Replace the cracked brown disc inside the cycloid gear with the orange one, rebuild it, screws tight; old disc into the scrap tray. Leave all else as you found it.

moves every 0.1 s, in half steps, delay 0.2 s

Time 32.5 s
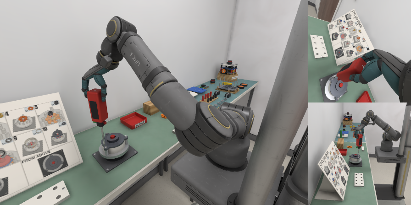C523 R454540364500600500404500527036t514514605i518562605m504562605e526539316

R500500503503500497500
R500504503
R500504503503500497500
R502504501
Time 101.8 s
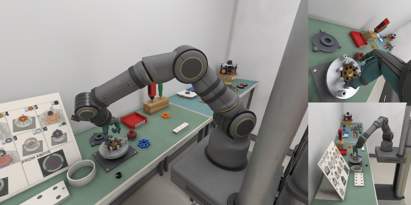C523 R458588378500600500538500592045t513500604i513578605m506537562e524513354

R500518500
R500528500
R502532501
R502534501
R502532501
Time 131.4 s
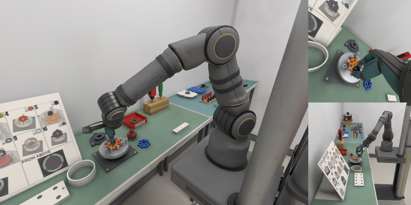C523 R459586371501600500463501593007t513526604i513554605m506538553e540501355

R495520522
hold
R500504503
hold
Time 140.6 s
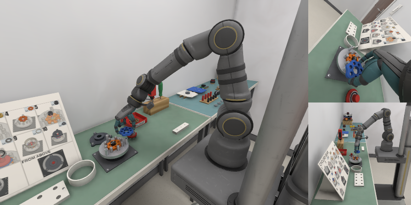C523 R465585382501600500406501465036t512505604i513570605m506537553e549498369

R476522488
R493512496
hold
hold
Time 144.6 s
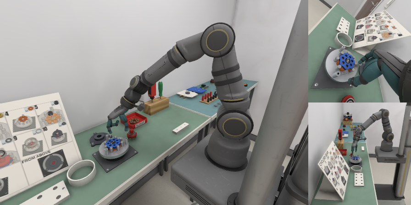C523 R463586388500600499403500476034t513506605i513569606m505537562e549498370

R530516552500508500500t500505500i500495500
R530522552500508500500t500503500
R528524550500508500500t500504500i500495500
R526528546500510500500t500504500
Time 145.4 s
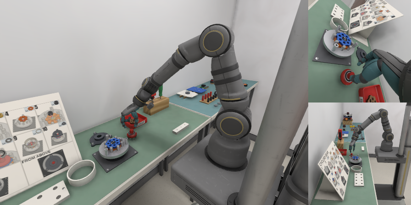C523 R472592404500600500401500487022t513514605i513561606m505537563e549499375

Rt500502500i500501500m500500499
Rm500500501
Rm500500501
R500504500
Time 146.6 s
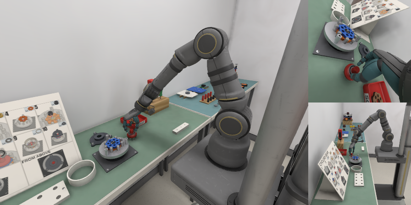C523 R472599405500600500401500487018t513518605i513561605m505537563e546501378

R500500500
Rt500506500i500495500
hold
Rt500506500i500495500
Rt500505500i500495500
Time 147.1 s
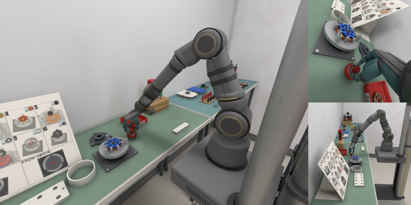C523 R472599405500600500401500487016t513519605i513560605m505537563e546501378

Rt500504500i500495500
Rt500499500i500495500
Rt500504499i500496499
Rt501511497i501491497m500500498
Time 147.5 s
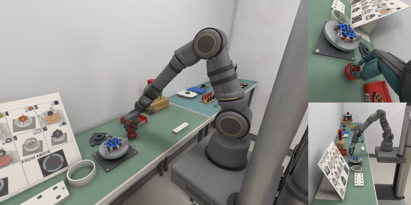C523 R472599405500600500401500487008t513525605i513554606m505537563e546501378

Rt501518494i502486494m500500497
Rt501518494i502485494
R502490501i502484494m500500497
R502474501
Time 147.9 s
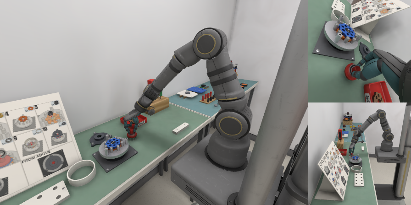C523 R472599405500600500401500487006t513526604i513553605m505537561e546501378

R498448496m500500497
R495420490500502500500
R486402473
R476400451501504498500m500500498
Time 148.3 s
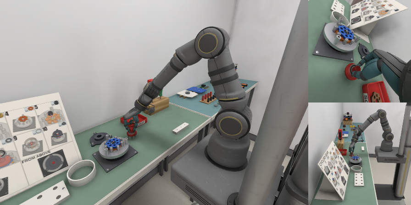C523 R472594405500600500401500487006t513526604i513552605m505537558e549499375

R463414426
R453436407
R447466399500502500500m500500498
R445494398499502502500
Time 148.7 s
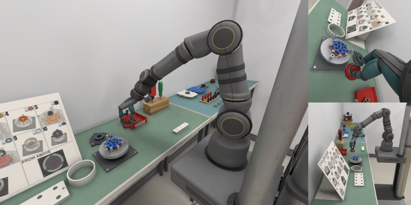C523 R468579396500600500401500489006t513526604i513552605m505537555e555496368

R454516416
R468528441m500501498
R483526470
hold
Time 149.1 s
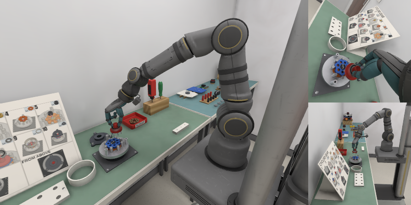C523 R460577381500600500400500490006t513526604i513552605m505537554e553497366

R498506499
hold
R502500501
hold
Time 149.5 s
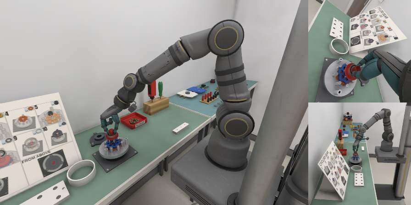C523 R457581377500600500400500490006t513526604i513552605m505538552e551497366

hold
R503500503500498500500
R503502503500496500500
R503510503
R502516501
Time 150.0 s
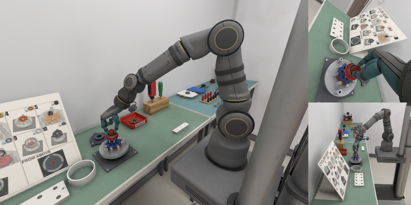C523 R458581377500600500401500490006t513526604i513552605m505538552e551497366

R502520501
R502522501
R502522501
R502520501
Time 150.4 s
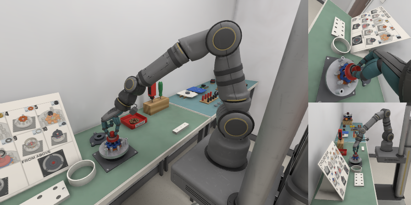C523 R458584377500600500401500488006t513526604i513552605m505538552e550498367

R502514501
hold
hold
hold
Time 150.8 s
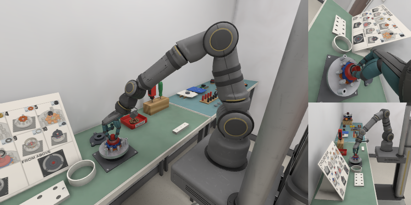C523 R458587377500600500401500489006t513526604i513552605m505538552e548498368

hold
R502502501
R500504503
hold
R500504503t501513496i502488496
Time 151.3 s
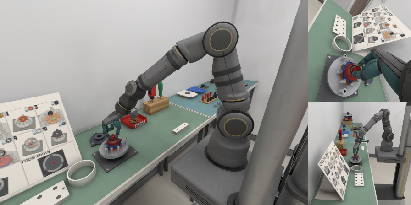C523 R458587377500600500401500488006t513526604i513553605m505538552e548498368

Rt501504499i501496499
R502500501t500499500i500501500
Rt500499500i500501500
Rt500498500i500501500
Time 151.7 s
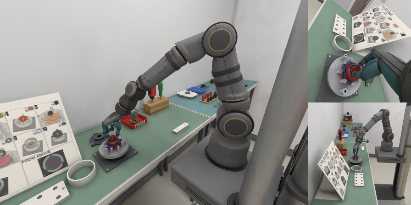C523 R458588377500600500401500488010t513524605i513555605m505538552e548498368

Rt500498500i500502500
Rt500494500i500505500m500500502
Ri500506500m500499505
Ri500504500
Rm500500505
R500496500m500500505
R502482501
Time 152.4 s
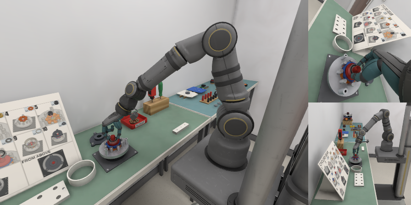C523 R458588377500600500401500488017t512519605i513561605m505537557e548498368

R498468499t500498500i500501500m500499503
R489462488499506502500m500500502
R477466475500514500500t500497500i500502500
R461476459500522500500t500497500i500503500
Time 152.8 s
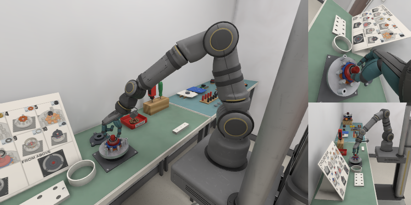C523 R458585377500600500401500489019t512518604i513561605m505536562e549498367

R450486447500526500500i500502500
R444502439500524500500t500496500i500504500
R444516439500520500500t501498500i500502500
R447530439500516500500t501495500i500505500
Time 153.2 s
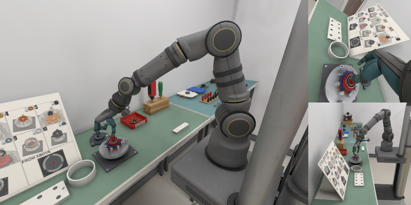C523 R451581370500600500400500501023t512515604i513564605m505537562e546499363

R450538442t500498500i500502500
R450546444500506503500t500494500i500506500
R455548448500502503500t500498500i500502500e446534459
R460548455499498502500t500495500i500505500e453534465
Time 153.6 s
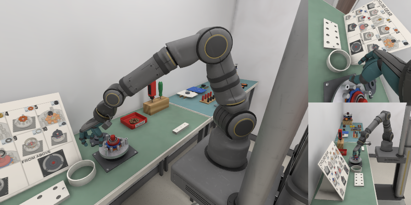C523 R442586359501600500400501509029t513511605i513568605m505537562e536503357

R470542464499496502500t500496500e461530475
R481528479e475520489
hold
hold
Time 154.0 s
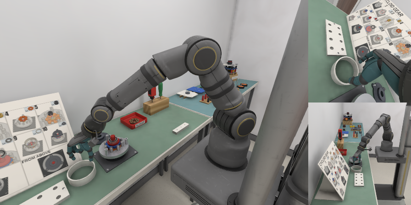C523 R435594352500600500400500508037t513506605i513573605m505537562e529508352

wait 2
Rt500499500i500502500m500500501
Rt500490499i501512497m499502510
Rt500478496i503524492m498522529
Rt500471489i504527489m498555532
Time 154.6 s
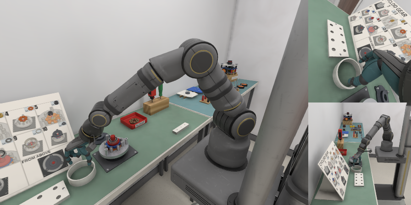C523 R435595351500600500400500508039t513504605i513575605m505537563e529509352

Rt500474485i504524487m499567516
Rt500484488m500549500
Rm500523494
Rm500510495
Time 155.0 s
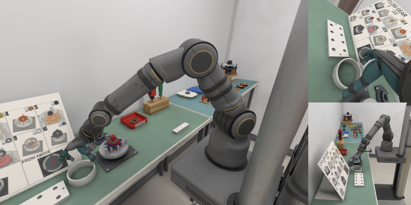C523 R435595351500600500400500508081t513476596i516603595m503584599e529509352

Rt500499499
R500502503t500501501m500501500
R500506503t500503502i500498502m500498502
R499510502t500501501m500499502
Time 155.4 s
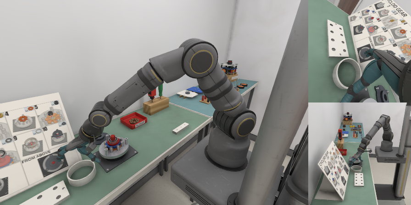C523 R435595351500600500400500508081t513469589i518610590m503610591e529509352

R499512502t500504504i500496504m500496504
R499514502i500495504m500495504
R500514503t500503503i500495504m500494504
R500516503t500502501i500494504m500495504
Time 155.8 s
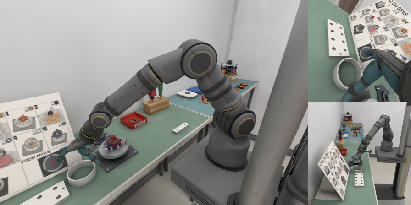C523 R434597351500600500400500508081t513472593i517607593m503607594e528509352

R500522503t500502501i500495504m500496503
R502530501t500503501
R502534501t500503502
R502528501t500503502
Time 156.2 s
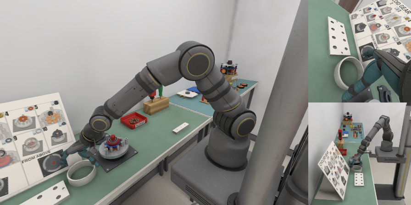C523 R434600351500600500400500508081t513475595i517600598m503601599e526511352

R500518503
R499510502
R500504500500498500500t500501500i500497501m500498501
Rt501500501i500500499m500499500
